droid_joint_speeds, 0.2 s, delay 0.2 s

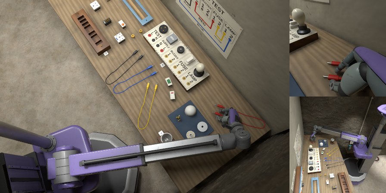R joints 13 92 313 46 -90 -36, 830 -19 20, -38 43 -82, 80 59 -6, 5, tips 15 31 122, 15 65 123, 6 36 87, -9 32 78, -18 32 70. Torso joints 461. Base. Camera 428 -200 1391, 6 29 -96, 93 -37 -6

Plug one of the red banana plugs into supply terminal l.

[0.00, -0.01, 0.000, 0.00, 0.01, 0.00, 0.95, 0.000, 0.000, 0.000, 0.000, 0.000, 0.000, 0.000, 0.000, 0.000, 0.000, 0.000, 0.000, 0.000, 0.000, 0.000, 0.000, 0.000, 0.000, 0.00]
